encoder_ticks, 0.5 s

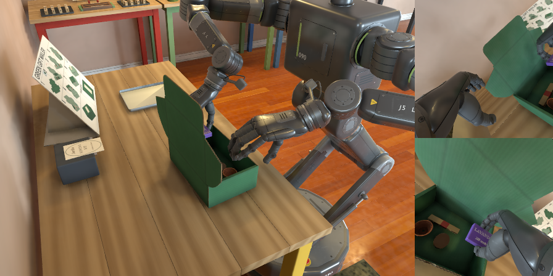R joints 102 24 -110 115 52 -73 98, 455 -30 908, -1 0 -100, 100 6 -1, 41, tips 15 17 125, 24 73 126, 7 73 125, -10 42 56, -22 42 51. L joints 85 82 -83 133 46 -42 51, 452 248 1009, 37 -14 -92, -86 31 -40, 73, tips 15 -3 124, 21 -91 126, 4 -91 125, -13 -91 122, -27 -92 108. Torso joints 278. Base. Camera 783 714 1463, -35 -73 -59, -90 43 -1
3204,2323,800,3357,2640,1212,3160,41,15,17,125,24,73,126,7,73,125,-10,42,56,-22,42,51,3012,2981,1099,3566,2567,1575,2631,73,15,-3,124,21,-91,126,4,-91,125,-13,-91,122,-27,-92,108,278,0,0,2048

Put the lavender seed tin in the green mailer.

3200,2308,796,3349,2632,1221,3164,27,16,32,122,23,66,124,6,66,123,-10,43,56,-21,41,52,3011,2980,1099,3565,2565,1575,2633,73,15,-3,124,21,-91,126,4,-90,125,-13,-91,121,-27,-92,108,279,0,0,2048
